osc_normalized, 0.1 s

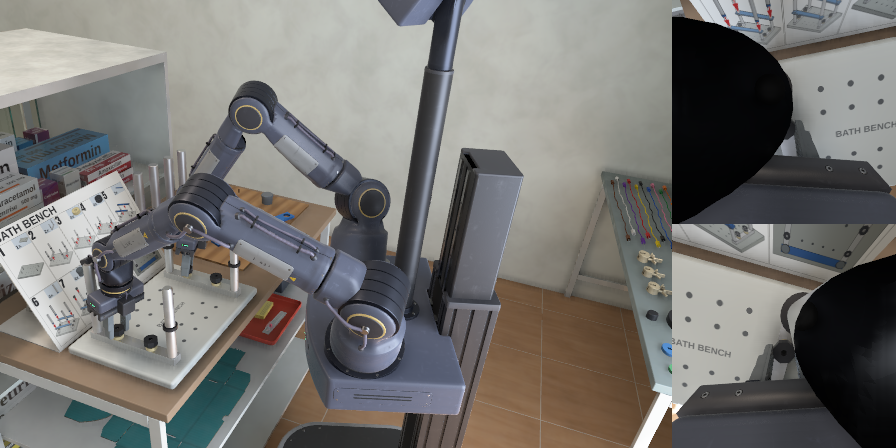R 509 -262 785, 14 0 -99, -2 -100 0, 29. L 606 0 784, 11 -8 -99, -59 -81 0, 29. Base. Camera 188 979 1618, -5 -88 -47, -100 1 8

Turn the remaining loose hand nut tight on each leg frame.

[0.002, -0.001, 0.000, 0.000, 0.000, -0.160, 0.59, 0.000, 0.000, 0.000, 0.000, 0.000, 0.000, 0.58, 0.000, 0.000, 0.000]
